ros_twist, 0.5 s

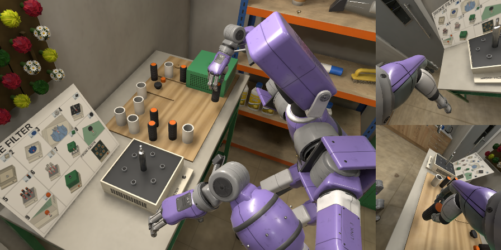R 275 -363 149, 0 0 -100, 72 70 0, 28, tips 15 25 124, 24 68 125, 6 68 125, -10 40 60. L 503 253 202, 0 0 -100, -100 0 0, 96, tips 15 12 123, 21 -106 124, 4 -106 125, -13 -107 122. Base. Camera 536 566 882, -11 -69 -72, -99 11 4

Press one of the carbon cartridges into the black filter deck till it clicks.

right_twist: {linear: {x: 0.180, y: 0.161, z: 0.074}, angular: {x: 0.00, y: -0.01, z: -0.03}}
right_gripper: {position: 0.013}
right_thumb: {thumb_x: 0.001, thumb_y: 0.014, thumb_z: -0.004}
right_index: {index_x: -0.001, index_y: -0.007, index_z: 0.000}
right_middle: {middle_x: -0.001, middle_y: -0.007, middle_z: -0.002}
right_ring: {ring_x: 0.000, ring_y: 0.002, ring_z: -0.005}
left_twist: {linear: {x: 0.000, y: 0.000, z: 0.000}, angular: {x: 0.00, y: 0.00, z: 0.00}}
left_gripper: {position: 0.096}
left_thumb: {thumb_x: 0.000, thumb_y: 0.000, thumb_z: 0.000}
left_index: {index_x: 0.000, index_y: 0.000, index_z: 0.000}
left_middle: {middle_x: 0.000, middle_y: 0.000, middle_z: 0.000}
left_ring: {ring_x: 0.000, ring_y: 0.000, ring_z: 0.000}
cmd_vel: {linear: {x: 0.000, y: 0.000}, angular: {z: 0.000}}
